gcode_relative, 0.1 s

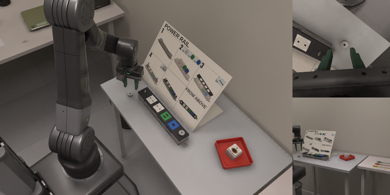R 428 123 83, 0 0 -100, -49 87 0, 42. Camera -56 -481 1005, 42 44 -80, 72 -69 0

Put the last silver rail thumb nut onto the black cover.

G91 G1 X1.1 Y2.4 Z-10.0 A-0.2 B-0.2 C1.0 S41.9
